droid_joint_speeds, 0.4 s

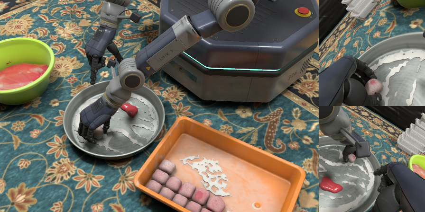R joints 67 43 -126 86 4 -34 74, 435 -136 111, -1 21 -98, 100 5 0, 71, tips 15 -11 123, 16 106 124, 6 44 76, -10 40 69, -21 38 66. L joints -25 38 -5 16 -8 -17 15, 563 -29 25, 0 0 -100, -93 36 0, 28, tips 15 -25 125, 21 -68 126, 4 -68 126, -12 -62 122, -28 -64 109. Torso joints 15. Camera 885 601 897, -45 -50 -74, -74 67 0

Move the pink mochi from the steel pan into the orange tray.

[0.00, 0.00, 0.00, 0.00, 0.00, 0.00, 0.00, 0.25, 0.000, 0.000, 0.000, 0.000, 0.000, 0.000, -0.001, -0.001, -0.003, 0.000, 0.000, 0.000, -0.001, 0.003, -0.007, 0.02, -0.11, 0.00, 0.30, 0.07, -0.19, -0.09, 0.75, 0.000, 0.000, 0.000, 0.000, 0.003, 0.001, 0.000, 0.002, -0.002, 0.000, 0.004, 0.000, 0.000, 0.002, 0.000, 0.000]
